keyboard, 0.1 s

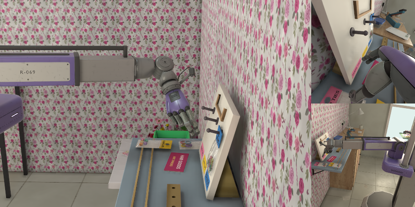R 122 460 1277, 43 90 -1, -1 -1 -100, 82, tips 15 -1 122, 24 95 121, 7 96 123, -9 31 78, -19 32 70. Base. Camera 552, 0 28 96, 100 0 0

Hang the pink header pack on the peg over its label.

> d3 f5 w15 j4
